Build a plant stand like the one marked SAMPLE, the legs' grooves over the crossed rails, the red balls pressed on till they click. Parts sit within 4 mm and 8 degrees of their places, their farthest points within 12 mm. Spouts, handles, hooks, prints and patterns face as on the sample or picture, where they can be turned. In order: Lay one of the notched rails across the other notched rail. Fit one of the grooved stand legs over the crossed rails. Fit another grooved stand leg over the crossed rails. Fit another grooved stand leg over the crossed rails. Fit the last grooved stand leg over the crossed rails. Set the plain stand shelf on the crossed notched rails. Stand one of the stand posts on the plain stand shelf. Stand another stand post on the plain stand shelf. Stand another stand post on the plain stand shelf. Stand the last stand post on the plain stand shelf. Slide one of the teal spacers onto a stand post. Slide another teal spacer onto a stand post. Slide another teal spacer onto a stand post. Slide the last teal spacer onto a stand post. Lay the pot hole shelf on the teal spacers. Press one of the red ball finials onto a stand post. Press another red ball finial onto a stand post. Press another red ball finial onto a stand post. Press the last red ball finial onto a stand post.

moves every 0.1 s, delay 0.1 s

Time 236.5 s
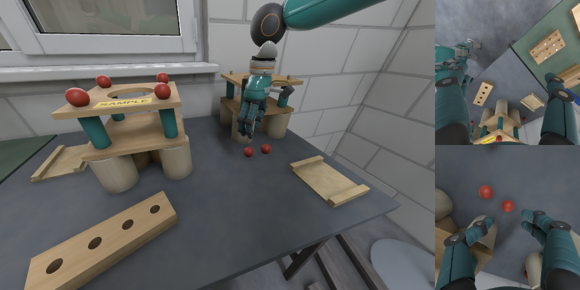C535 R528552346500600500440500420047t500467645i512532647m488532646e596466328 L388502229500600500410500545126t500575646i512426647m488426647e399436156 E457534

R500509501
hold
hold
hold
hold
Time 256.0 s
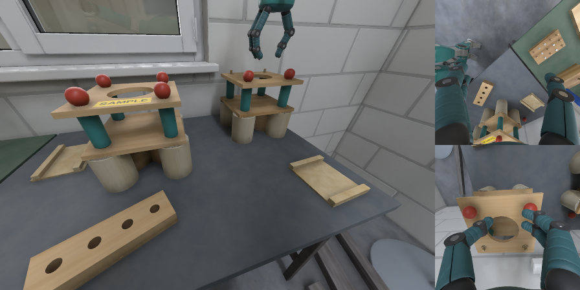C535 R536503374502600505404504474048t500467645i512532647m488532646e595451327 L388502229500600500410500545126t500575646i512426647m488426647e399436156 E457534

R441500479502510500500e459511517
R443500480502510500500e457508514
R442499480502509500500e453507512
R442500480502509500500e449507509
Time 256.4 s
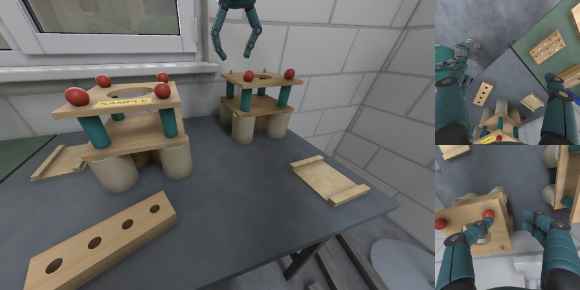C535 R510503365504600508401504488048t500467645i512532647m488532646e578456334 L388502229500600500410500545126t500575646i512426647m488426647e399436156 E457534

R442501479502510500500e447506506
R442499480503510500500
R443501480503509500500
R444498480503509501500
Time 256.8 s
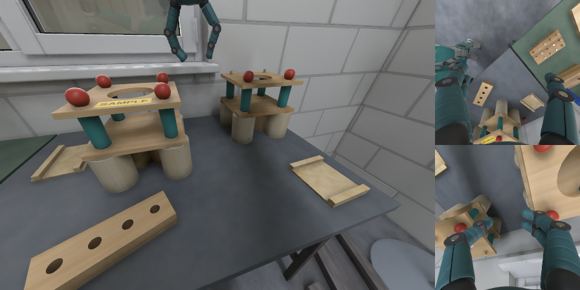C535 R485503356506599511400505503048t500467645i512532647m488532646e555458337 L388502229500600500410500545126t500575646i512426647m488426647e399436156 E457534

R451499482502508500500
R459500485502506500500
R471500490501504501500
R482500494501503501500
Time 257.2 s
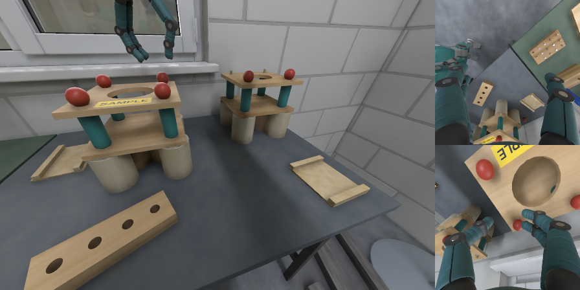C535 R464502348507599514401505514048t500467645i512532647m488532646e533459333 L388502229500600500410500545126t500575646i512426647m488426647e399436156 E457534

R492500497
hold
R500501500
hold
